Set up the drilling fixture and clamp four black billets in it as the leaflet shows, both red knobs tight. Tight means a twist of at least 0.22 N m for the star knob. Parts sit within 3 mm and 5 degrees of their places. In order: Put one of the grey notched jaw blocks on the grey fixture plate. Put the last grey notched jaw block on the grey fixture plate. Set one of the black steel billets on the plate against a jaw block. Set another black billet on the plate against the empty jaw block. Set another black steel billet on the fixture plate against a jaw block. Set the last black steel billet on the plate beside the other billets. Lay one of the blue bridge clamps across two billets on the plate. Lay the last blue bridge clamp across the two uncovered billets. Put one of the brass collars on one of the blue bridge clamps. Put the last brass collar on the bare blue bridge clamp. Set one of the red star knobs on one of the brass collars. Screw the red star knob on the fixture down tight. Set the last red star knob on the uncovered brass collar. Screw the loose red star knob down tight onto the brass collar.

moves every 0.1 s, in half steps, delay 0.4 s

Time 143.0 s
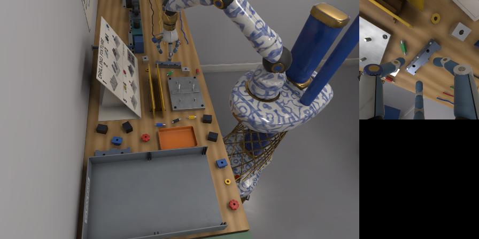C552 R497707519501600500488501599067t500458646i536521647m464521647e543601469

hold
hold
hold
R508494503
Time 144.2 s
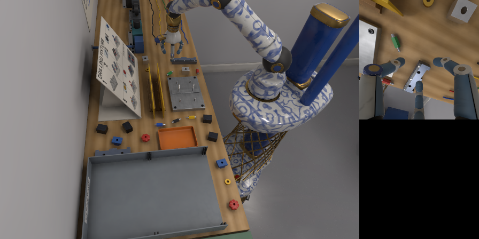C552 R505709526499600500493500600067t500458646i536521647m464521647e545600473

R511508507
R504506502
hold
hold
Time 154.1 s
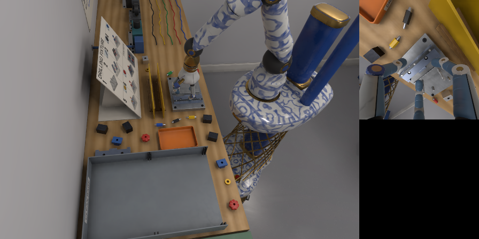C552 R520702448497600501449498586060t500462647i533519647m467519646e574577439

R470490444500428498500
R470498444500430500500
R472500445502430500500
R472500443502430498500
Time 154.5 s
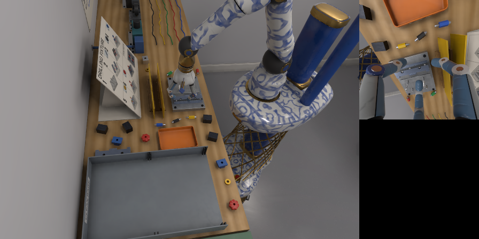C552 R514695436498600502412497547060t500462647i533519647m467519646e574577438

R470500443500430498500
R470502444500428498500
R472502445502428500500
R470508444502430500500
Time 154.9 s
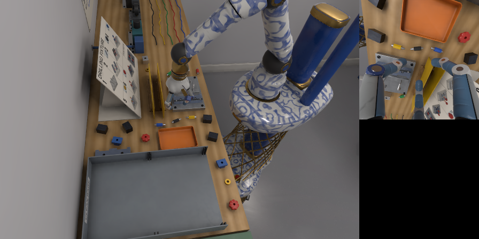C552 R508694423498600503400498494060t500462647i533519647m467519646e569580435

R472518445502430498500
R473526449500434498500
R475528453500440498500
R480526462500452500500
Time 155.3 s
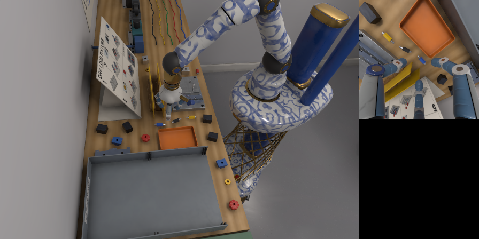C552 R501695410498600503418500443060t500462647i533519647m467519646e563585432

R483526470500462500500
R490520479500474500500
R493514487500484500500
hold
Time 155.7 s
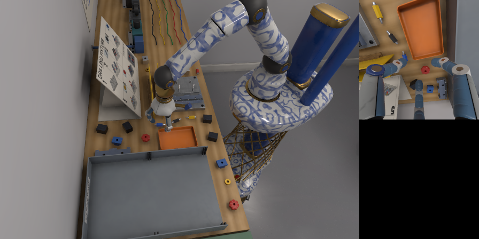C552 R495700399498600504454502411060t500462647i533519647m467519646e555592428

R500502500
R500500502500500502500
hold
hold
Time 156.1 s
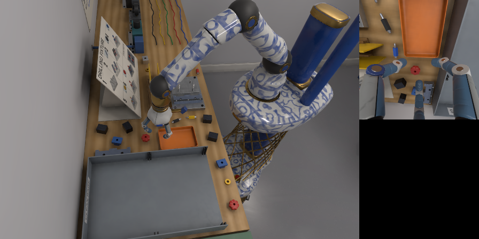C552 R493704395498600503470503405060t500462647i533519647m467519646e552595427

B500501499
B504506493
B511515481
B519526468
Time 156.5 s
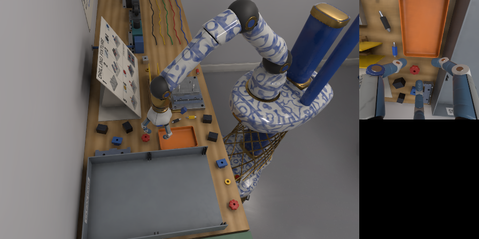C552 R493704395497600503470502405060t500462647i533519647m467519646e552595427

B526535457
B531541449
R500500498 B534545443
B536548440
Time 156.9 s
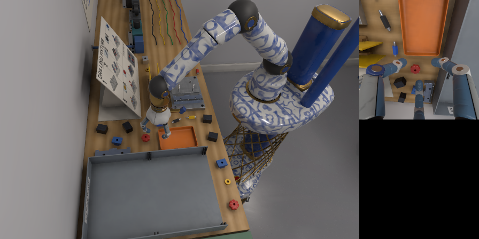C552 R491704395497600503466502406060t500462647i533519647m467519646e550595423

B537548440
B535545443
B529538452
B523531462
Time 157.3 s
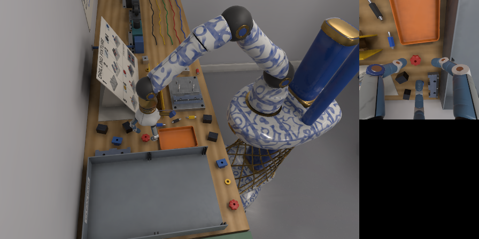C552 R479704393498600504452502412060t500462647i533519647m467519646e542595411

B515522473
B508511486
hold
hold
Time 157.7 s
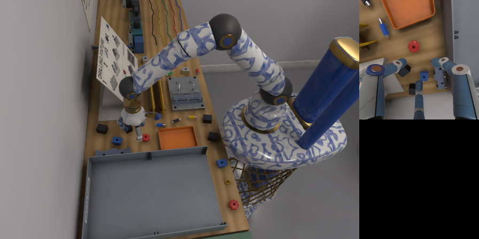C552 R468704394499600504438502421060t500462647i533519647m467519646e534595402

hold
hold
hold
R496500498500494500500t500499500i501501500m499501500
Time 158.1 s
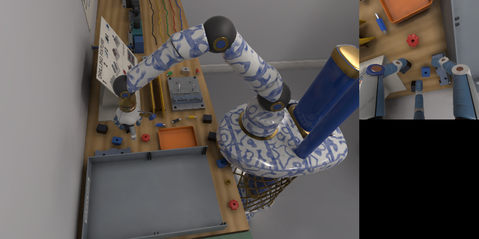C552 R465704395499600504435502424060t500462647i533519647m467519646e532595401

R491502493500488500500t500496500i503502500m497502500
R485504488500480498500
R478504484500470498500
R468506477500458498500
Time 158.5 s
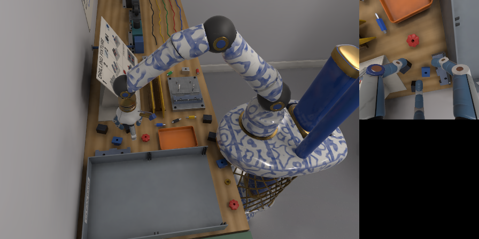C552 R465704395499600504435502424060t500462647i533519647m467519646e532595401

R461508472502448498500
R457510469502442498500
R455510467500440498500
R461512472500446498500
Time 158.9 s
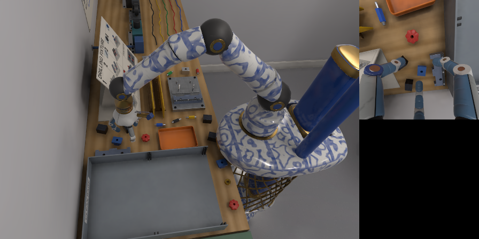C552 R461705391499600504452503412066t500458647i535520646m465521646e528599401

R466516476500456498500
R474514481500466500500
R481512486500476500500
R491508491500486500500
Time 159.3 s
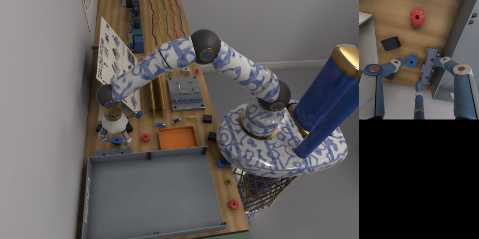C552 R452707384499600505494505400067t500458647i536520646m464521646e521609400

R496508498
R498504500500498502500
hold
hold
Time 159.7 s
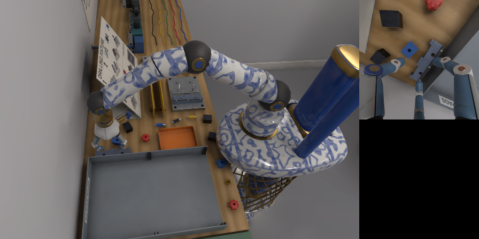C552 R447710380500600505517505402067t500458647i536520646m464521646e518615398

Rt500511500
Rt500511502
Rt500511501
Rt500513500
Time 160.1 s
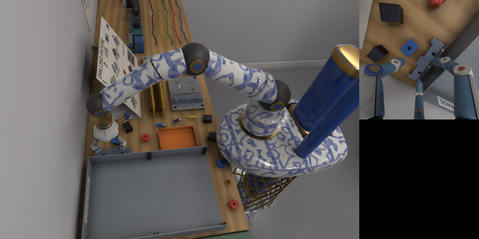C552 R446711380499600505519505402067t500458647i536520646m464521646e518615398

Rt500514498
Rt500510499
hold
hold
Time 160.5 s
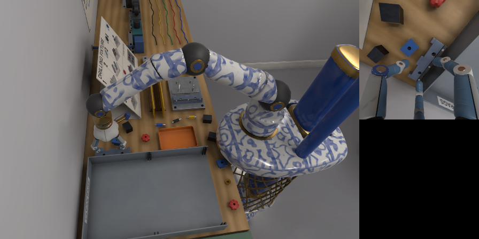C552 R446711380499600505519505402058t500471648i536520646m464521646e518615398

hold
R500506500
R500514500
R500526500500502500500
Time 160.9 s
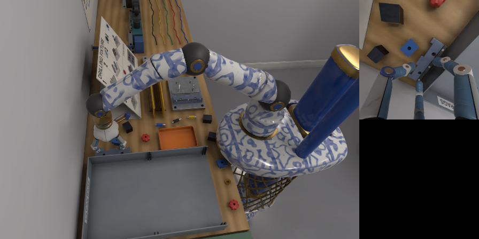C552 R446711380499600505519505402050t500483647i536520646m464521646e518615398

R502534500
R502534500
R500528500
R500520500
R500512500
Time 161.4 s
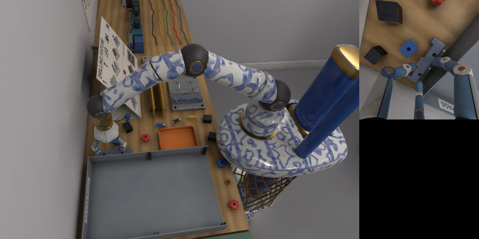C552 R446715380499600505518505402050t500483647i536520646m464521646e517617398

R500508500m498501501
hold
hold
Ri501501501
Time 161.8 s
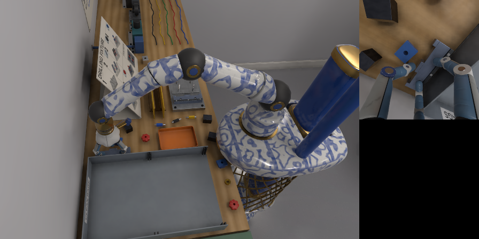C552 R446720380499600505518505402049t500483647i536520646m466519646e516620398

R496506502
R492506503m497502501
R489506507
R485506510
R482506514
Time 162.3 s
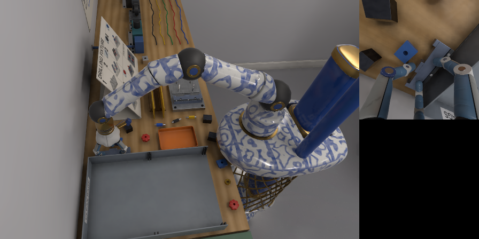C552 R446720380499600505518505402049t500483647i536520646m466520646e516620398

R480506516
R482506516
R484506514
R489506513
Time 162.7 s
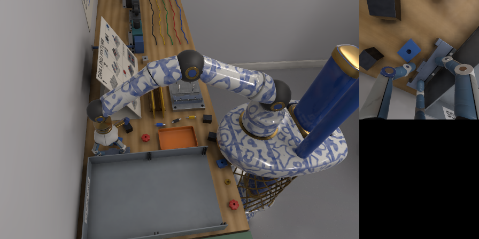C552 R444720382499600504518505402051t500483647i538523647m468522646e515622399

R491506511
hold
hold
hold
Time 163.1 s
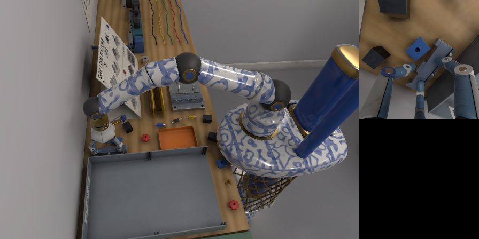C552 R441720384499600504518504402051t500483647i538523647m468522646e514625400

R495506506i500499500m498499501
R495504508i500499500m500499500
R495498510t500499500i501500500m499500500
R495490508t500498500i501500500m497500500
R498482498500502500500t500497500i502500500m496500500
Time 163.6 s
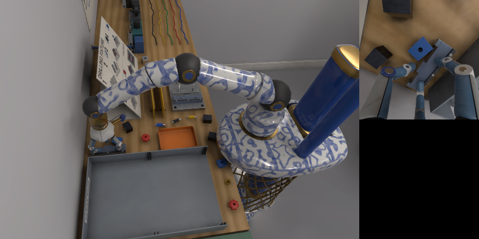C552 R440720385499600504518505402052t500483647i538524647m468523646e513626400

R503480488498500500500t500496500i502500500m496501500
R507486477496500500500t500487500i507503500m492503501
R507492471494500499500t500479500i509504500m490503501
R507496475494500499500t500481500i506502500
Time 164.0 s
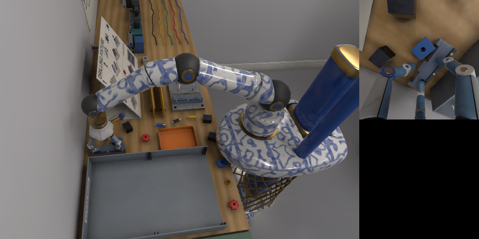C552 R439719386499600505518505402055t500481647i539525647m467524646e513626400

R506498483i502500500m497500500
Ri498498500m501498500
Ri497498500m503497500
Ri496498500m503497500
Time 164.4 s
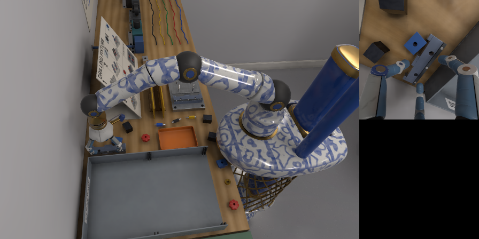C552 R441716381499600501518501402077t500464647i546528647m458526647e514624399

Ri496498500m504498500
Ri496497500m504498500
Ri496497500
R500500498498500500500i496497500
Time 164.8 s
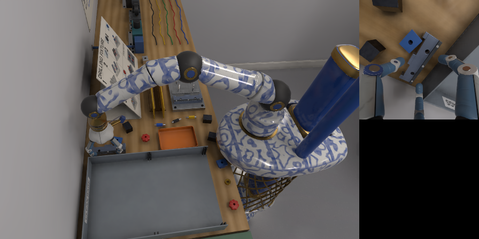C552 R441716379500600500518501402079t500457647i545526647m458524647e514623399

R502504498496500500500i496498500m501499500
R502512498496502500500
R502520498494502497500
R502524498
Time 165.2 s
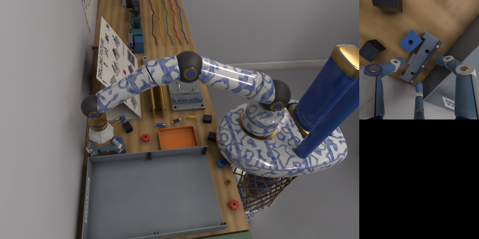C552 R441716379500600500518500402073t500457647i540523647m462522647e514623399

R500524500496500500500
R500520500
R500514502
R500508500
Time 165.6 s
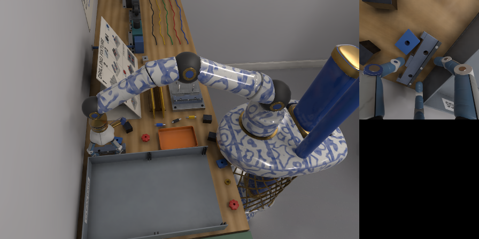C552 R442720379501600497517496401071t500457647i538522647m462522647e514625400

hold
hold
hold
Rt500505500i495497500m505497500
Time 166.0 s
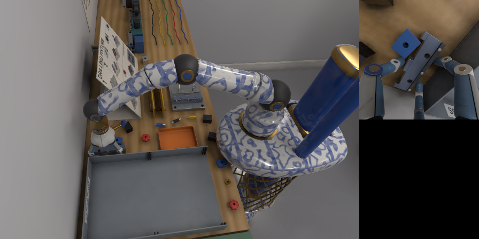C552 R442723379501600495517495402071t500457647i538522647m462522647e513627401

Rt500511500i490494500m509495500
Rt500512500i489494500m511494500
Rt500504498i495497498m505497498
Rt500511496i488492495m512493495
Rt500520492i480486489m520487490
Rt500523492i480486490m519487491
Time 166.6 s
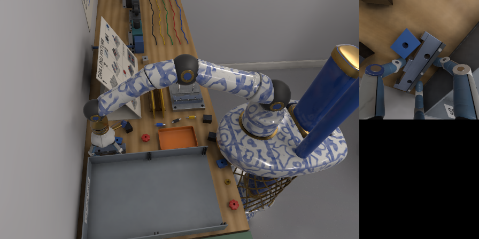C552 R442723379501600495517495402058t500463647i532518647m468519647e513627401

R500492500t500527491i484484492m515485493
R500482500t500528490i491484495m509485495
R500466500t500526491i494484495m507484495
R502448502t500525491i495483495m505484495
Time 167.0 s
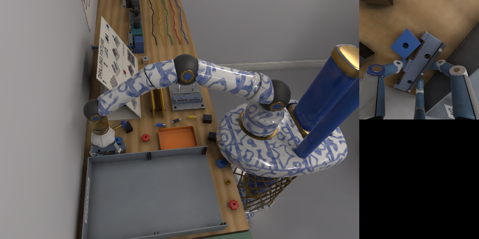C552 R442724379501600495517495402042t500464646i520516643m480516643e513627401

R504426502t500524492i497483496m503484496
R506416505502506500500t500523492i498484496m501484496
R515416512502514500500t500523492i500484496m500485497
R528422521500524498500t500522493i501485497m498485498
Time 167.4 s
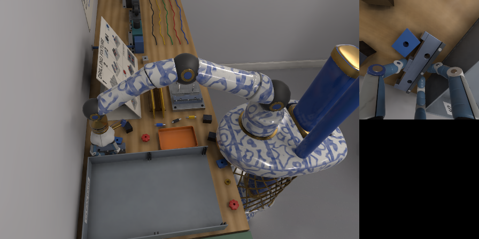C552 R442719378501600495517495402039t500464647i517516643m483516643e514624401

R541432534500534498500i502485498m497486498
R553450548502546498500t500522493i491491495m509491495
R568468558502560496500i492491495
R578482565502568496500m508492495
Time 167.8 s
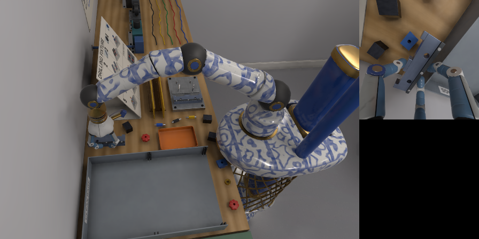C552 R444703380500600496509496401040t500462647i518514644m482514643e519612403

R581490571504572496500t500520494i494490496m506490496
R580494577504574496500t500519494i495491496m505491496
R576494580502576496500t500518495i496491497m504491498
R571494586502576498500t500517495i497491497m503492498
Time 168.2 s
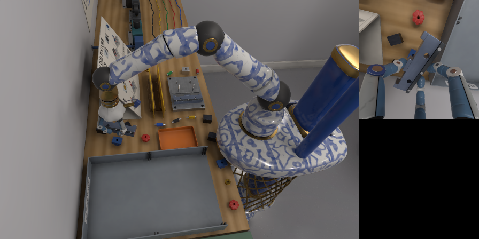C552 R457695391500600496471496404039t500463647i516516644m483516643e531596407

R567494590504576498500
R563494591504576496500t500516495i498492497m503492497
R558496595502576498500i498492498m502492498
R556496596502574498500t500515496
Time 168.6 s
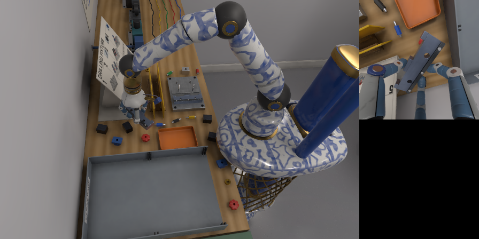C552 R473694409500600498424498435039t500463647i516516644m483516644e543585410

R556494596502574498500
R554494596502574500500
R554496596504574500500
R556496596504576498500
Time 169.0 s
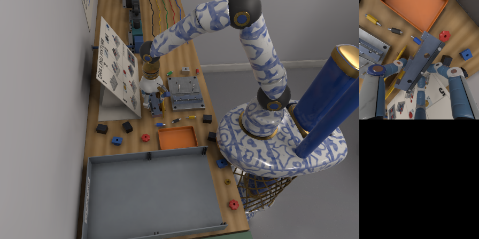C552 R486694429499600500401499488040t500463647i517516644m483516644e549581414

R554494594502574500500
R554496594502574502500
R554498594504574500500
R549504588504568500500i499493498m501493498
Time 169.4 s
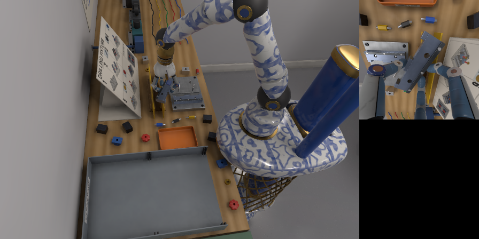C552 R497694448499600501407499537040t500463647i517516644m483516644e552580417

R542518577502558502500
R536532562502548502500
R527538545502536500500
R519540530502524500500
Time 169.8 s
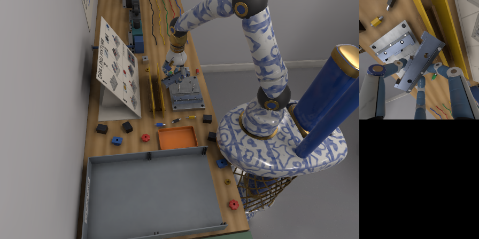C552 R510695472500600503448497586040t500463647i517516644m483516644e552582424

R510540515502512500500
R503534506500504500500i498492498m502492498
R500520500
R500508500
